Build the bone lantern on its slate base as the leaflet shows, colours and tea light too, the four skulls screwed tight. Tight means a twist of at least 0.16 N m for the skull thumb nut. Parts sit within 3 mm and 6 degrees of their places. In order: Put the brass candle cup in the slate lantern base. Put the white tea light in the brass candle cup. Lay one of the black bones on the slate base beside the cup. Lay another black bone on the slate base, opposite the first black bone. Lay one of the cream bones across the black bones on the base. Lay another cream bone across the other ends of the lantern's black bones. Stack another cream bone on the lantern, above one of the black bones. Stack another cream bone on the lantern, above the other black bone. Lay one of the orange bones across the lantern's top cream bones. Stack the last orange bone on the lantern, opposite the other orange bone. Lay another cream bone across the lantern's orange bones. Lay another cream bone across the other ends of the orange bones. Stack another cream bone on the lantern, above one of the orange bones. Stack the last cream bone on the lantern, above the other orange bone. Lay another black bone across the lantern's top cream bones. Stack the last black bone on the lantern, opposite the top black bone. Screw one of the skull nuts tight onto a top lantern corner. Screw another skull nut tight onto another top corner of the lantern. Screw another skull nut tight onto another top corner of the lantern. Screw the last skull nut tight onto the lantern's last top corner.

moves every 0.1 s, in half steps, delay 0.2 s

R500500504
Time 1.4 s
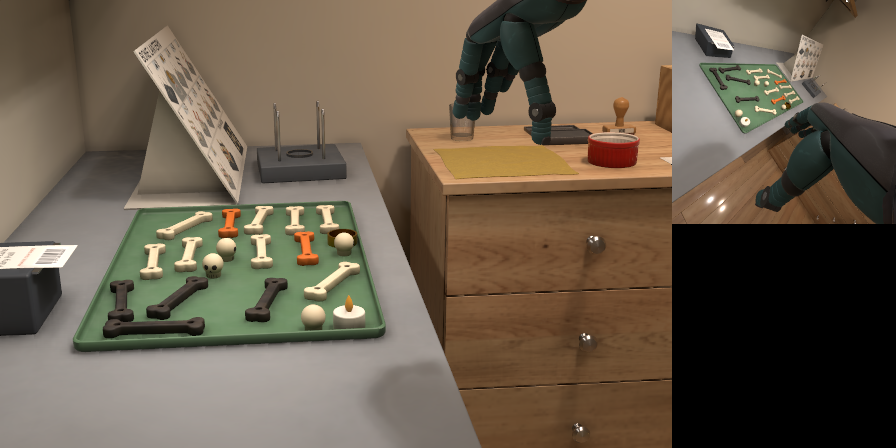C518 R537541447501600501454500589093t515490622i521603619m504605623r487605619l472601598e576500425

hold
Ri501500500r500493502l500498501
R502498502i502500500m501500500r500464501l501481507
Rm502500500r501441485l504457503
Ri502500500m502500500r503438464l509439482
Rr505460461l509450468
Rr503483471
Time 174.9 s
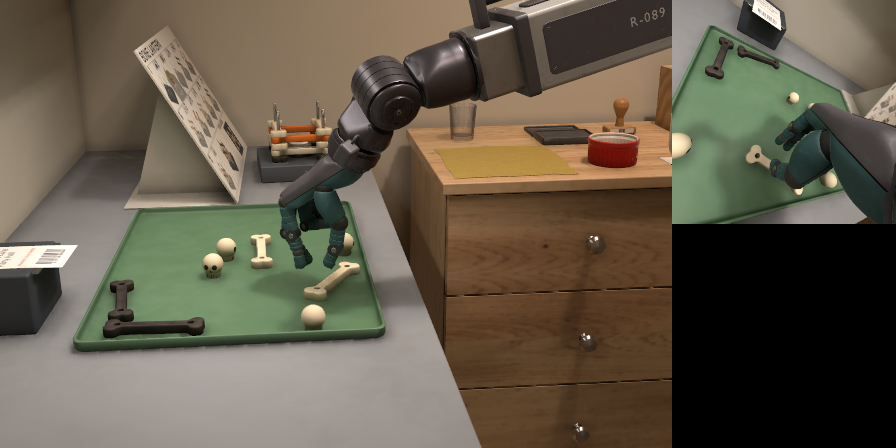C518 R491597505509599496411510544021t515529622i523566623m506565623r492531578l482532570e536537505

R510510502
R518518502498498500500
R516522502
R510522502
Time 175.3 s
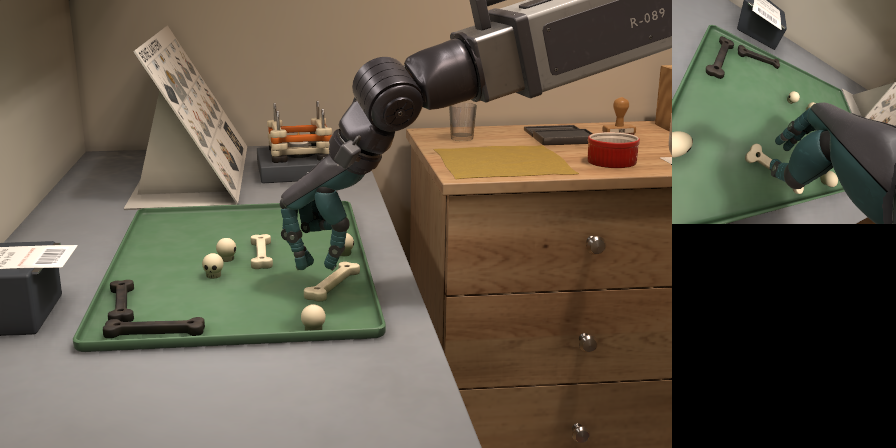C518 R493599505509599495410511543021t515529622i523566623m506565623r492531578l482532570e538538505

R502522502
R500520502
hold
R500504502
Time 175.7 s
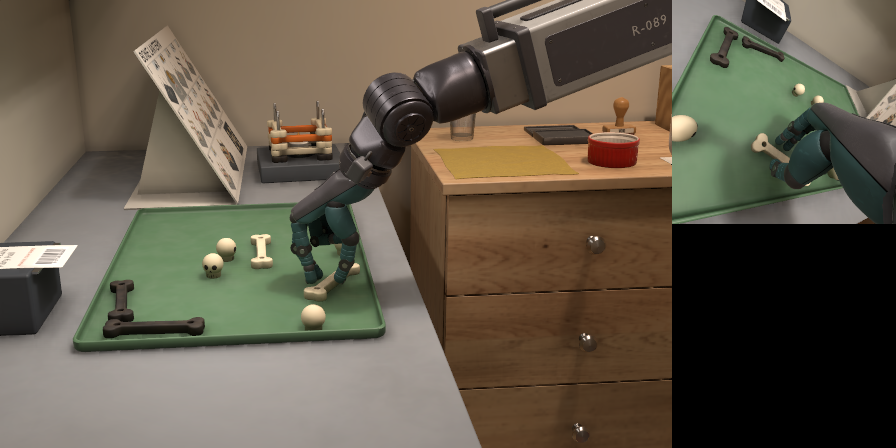C518 R494603505509599495410511543021t515529622i523566623m506565623r492531578l482532570e539542505

Rt500502500i500495499m500498500
Rt500505500i500492499m500495500
hold
Rt500505500i500497500m500494500
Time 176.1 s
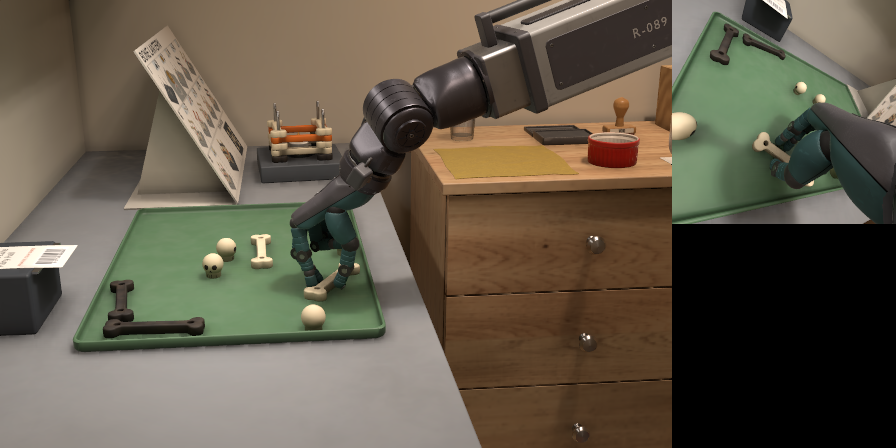C518 R494603505509599495410510543015t515532622i523560622m506564623r492531578l482532570e539542505

R500504502t500502500i500501500m500493499
Rt500499500m500494500
Rm500494499
Rt500504499i500499500m500498499
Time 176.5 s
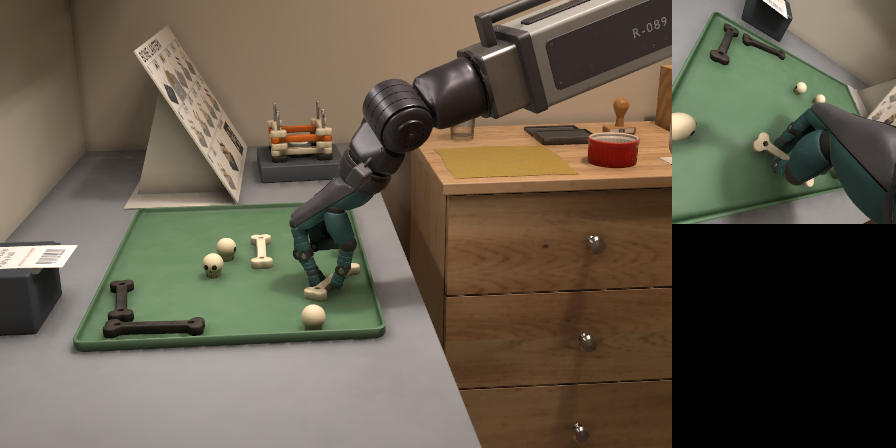C518 R494604505509599495410510543012t515532622i523560622m506559624r492531578l482532570e539542505

Rt501510497i500496499m500497498r500500497l501500499
Rt501514495i499494498m499496497r500499496l501499496
Rt501512496i499495499m499495498r500499496l502499496
Rm499494498r500499496l502499496
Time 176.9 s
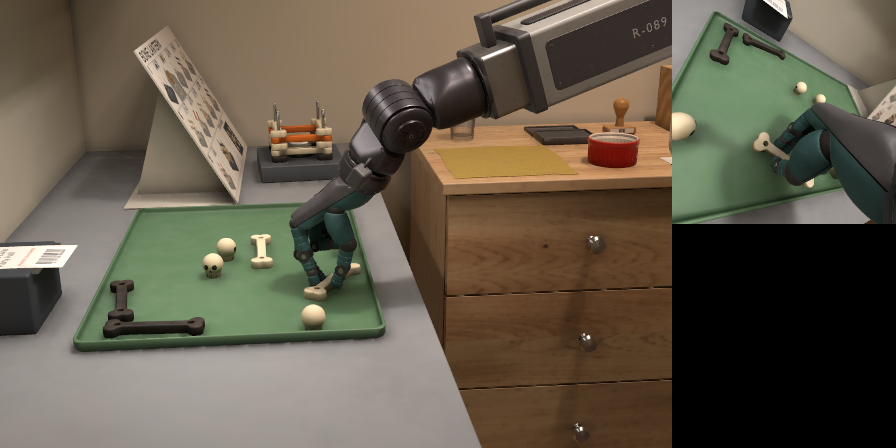C518 R494604505509599495410510543009t515535622i523559622m506559623r492531576l482532568e539542505

Rt501510497r500499496l502500496
Rr500499496l501499496
Rr500499496l501499496
R500496502r500499496l500499496
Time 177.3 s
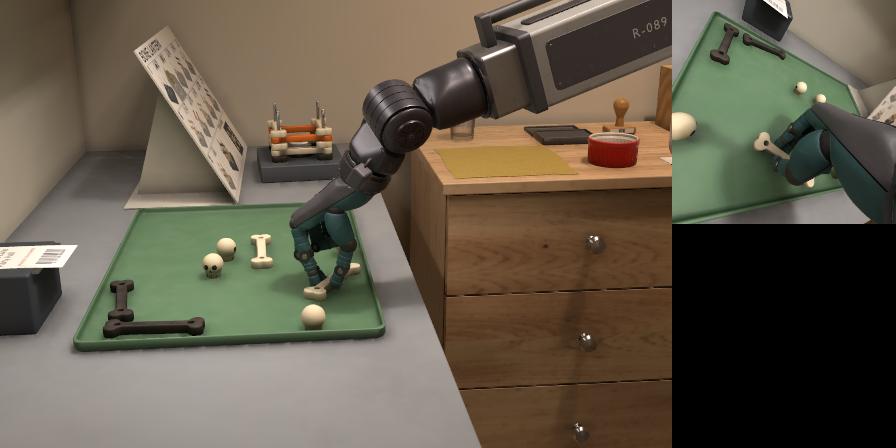C518 R494604505509599495410510543009t515534622i523559622m506559623r492530572l484531563e539542505

R500472504
R498446512500502500500r500499496l500500498
R497434534500506500500r500499496l500501498
R493438558500508500500
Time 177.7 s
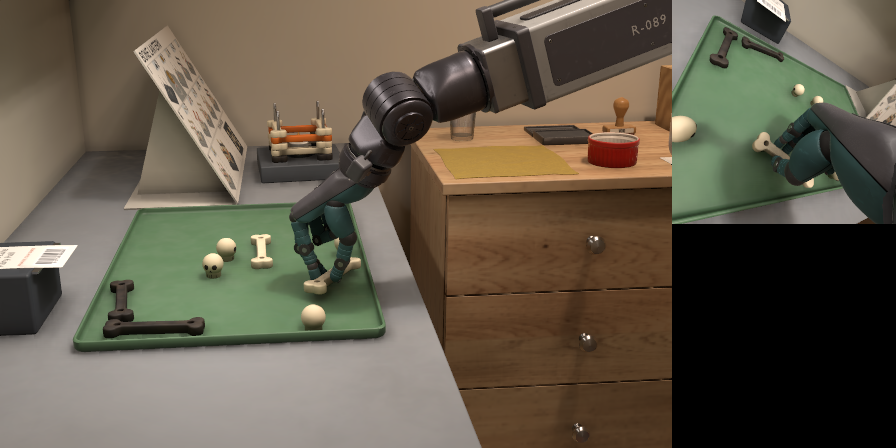C518 R494596506509599495411510544009t515534622i523559622m506558623r492528568l483530559e539538506

R488454590500514500500r500500497
R484468614500520500500
R480474628500522500500
R480476634502522500500r500501497l501500500
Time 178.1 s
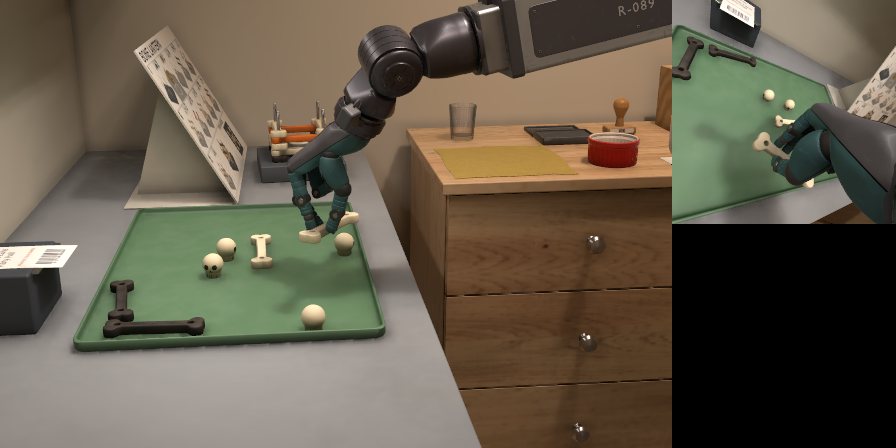C518 R492587526508599493416511554009t515534622i523559622m506558623r492528566l483531557e538529518

R482476634502522502500
R482476632502524502500
R482478632504524500500
R480476634504522500500
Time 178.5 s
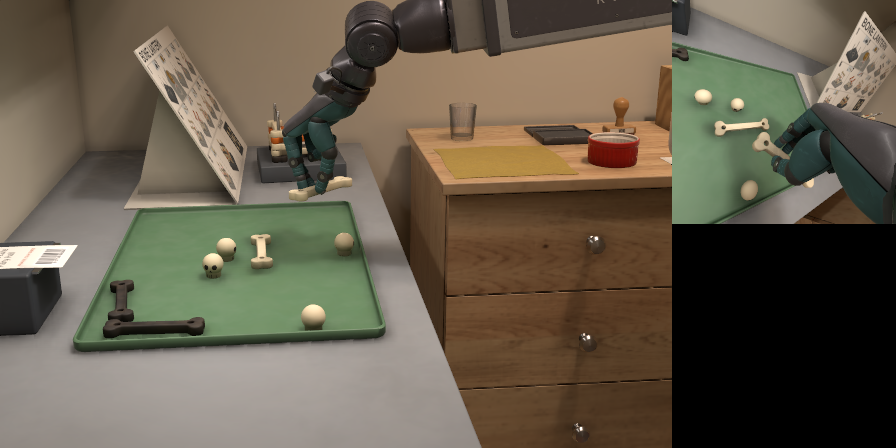C518 R488582554507599492426510567009t515534622i523559622m506558623r492529564l483531556e533525537

R482476636502522502500
R482476636502524502500
R482476634502524500500
R480478632504522500500
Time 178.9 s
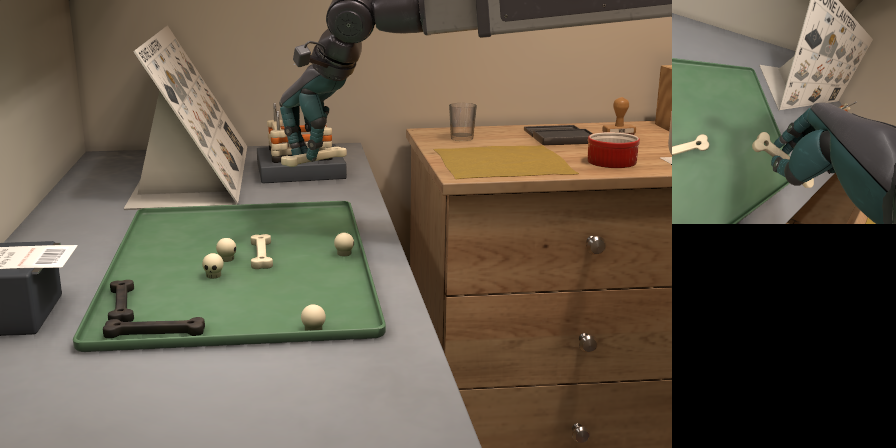C518 R484576582505600492438510578009t515534622i523559622m506558623r492529564l483531556e527521557

R480476634504522500500
R480476634502524502500
R482476634502524502500
R482478634502522500500
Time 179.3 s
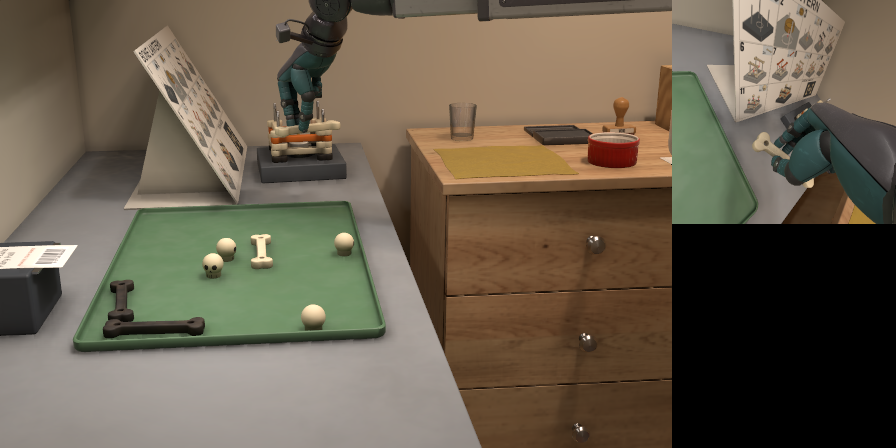C518 R480572609503600491452509587009t515534622i523559622m506558623r492529564l483531556e519517578

R480480634504522500500
R480488634504524500500
R480494636502524500500
R482500632502524500500
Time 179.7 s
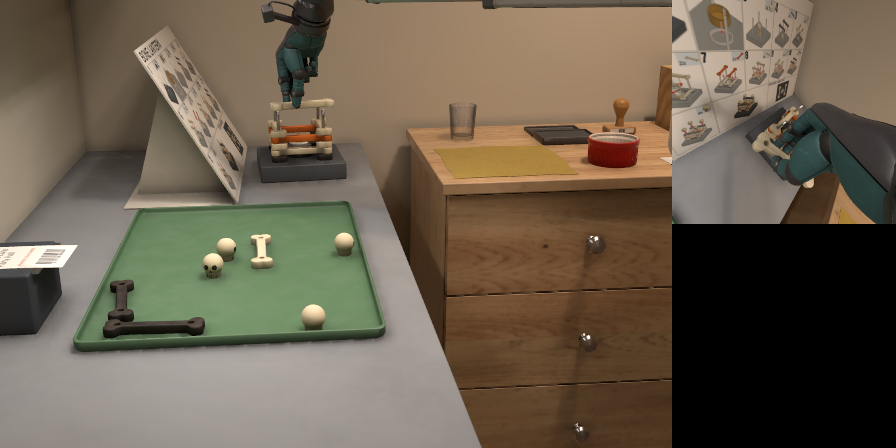C518 R477568634502600492465508593009t515534622i523559622m506558623r492529564l483531556e511514601

R482506622504522502500
R484510608504518502500
R487510584502514500500
R491510558502510500500
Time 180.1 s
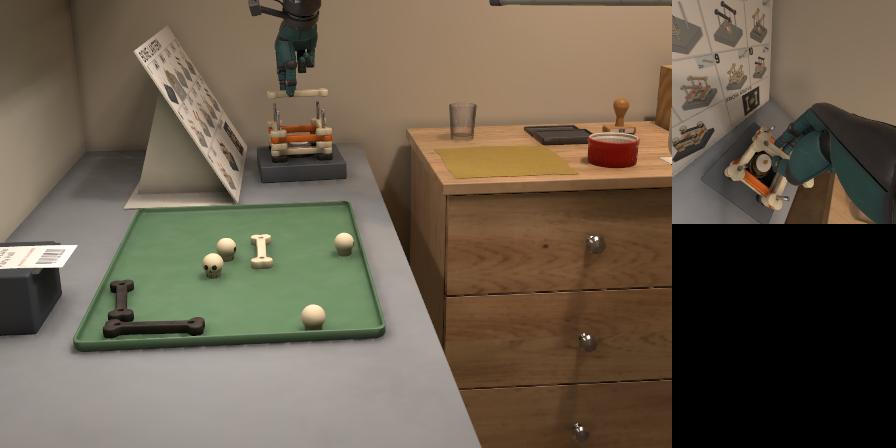C518 R473569662501600492481508598009t515534622i523559622m506559623r492529564l483531556e503515623

R494506528
hold
hold
R500502498
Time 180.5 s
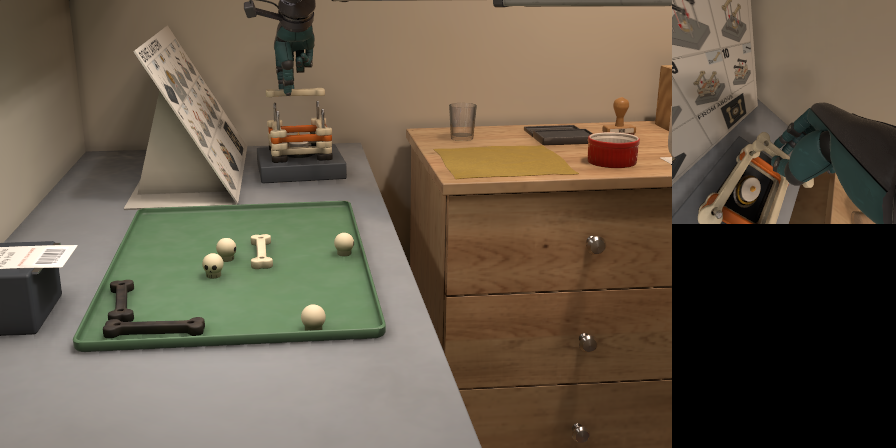C518 R473570667500600493484507598009t515534622i523559622m506559623r492529564l483531556e501516629

R502510498
R504518498
R504518500
R502512500
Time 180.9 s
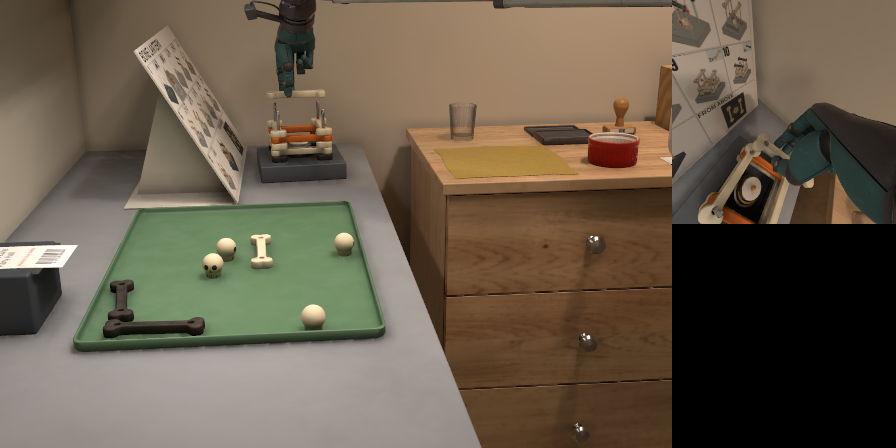C518 R473572667500600493484507598009t515534622i523559622m506559623r492529564l483531556e501518629

R500510500
R500512500t500510497
hold
hold
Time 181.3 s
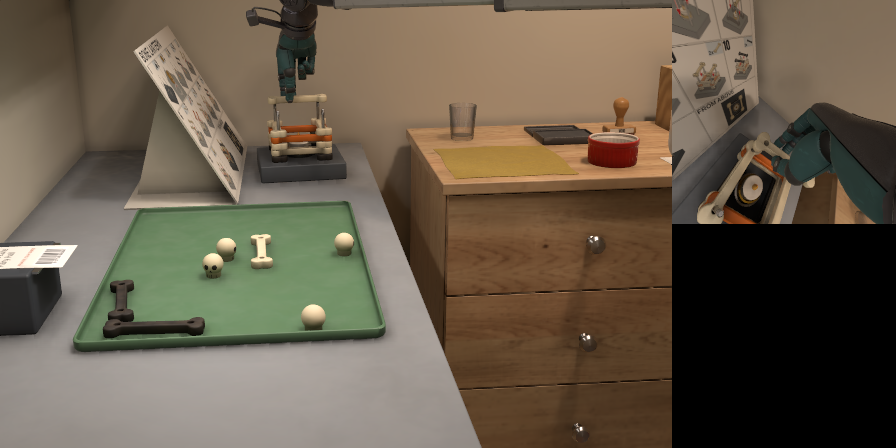C518 R473574667500600494484506599009t515535622i523559622m506558623r492529564l483531556e501520629

hold
R500504500
R500498500
R500494500
R498490500
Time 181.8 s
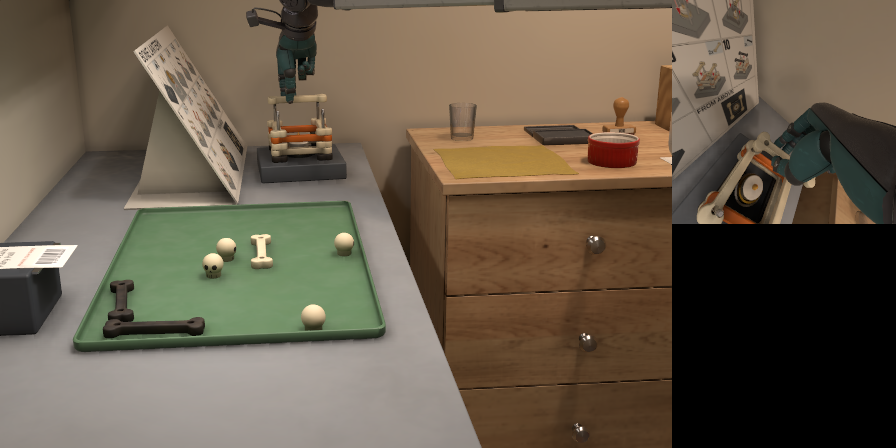C518 R474574667500600493484507598009t514534622i523558622m506558623r492529564l483531556e501519629

R498490500
hold
hold
R500500502
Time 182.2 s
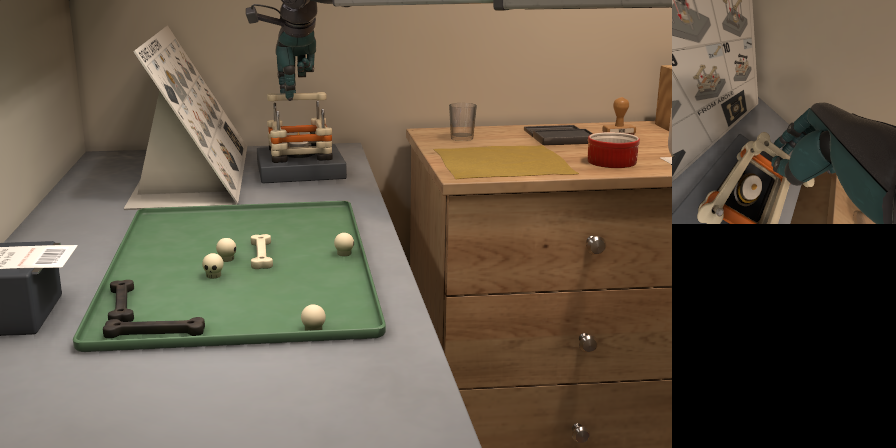C518 R473572667500600493484507598009t514534622i523558622m506558623r492529564l483531556e501518628

hold
hold
hold
R502500502
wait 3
R498504500500502500500
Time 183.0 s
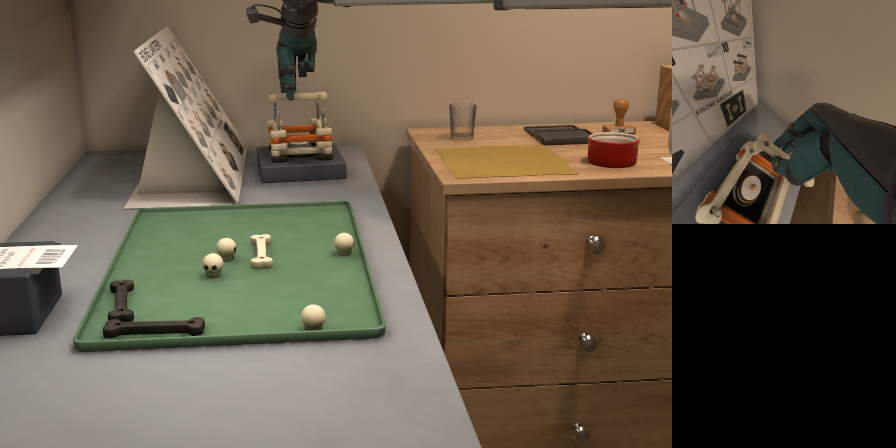C518 R474572667500600493484507598009t514534622i523558622m506558623r492529564l483531556e502518629

R496508500
R498510500500502500500
R500508500
R500508500
R500510500
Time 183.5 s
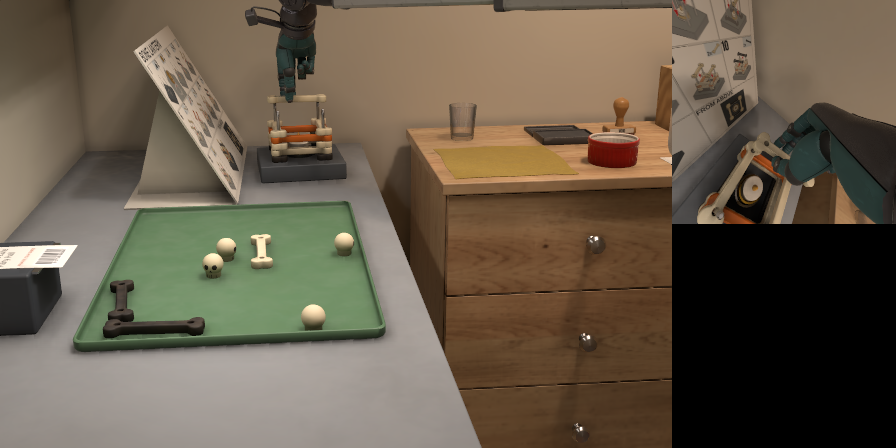C518 R473574667500600493485507599009t514534622i523558622m506558623r492529564l483531556e501520629

hold
hold
hold
R500518500
